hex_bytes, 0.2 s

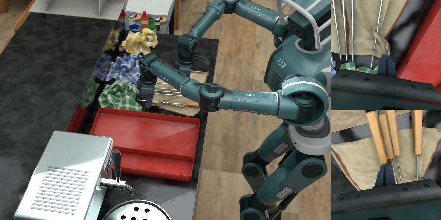R 97 1316 1621, -1 100 0, -13 0 -99, 3. L -54 1326 1506, -1 100 -1, -9 -1 -100, 2. Base. Camera 1359, 1 67 74, 100 -1 0

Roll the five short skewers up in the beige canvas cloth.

8018AB7FE800800800FD4800800800800800800F8C800800800
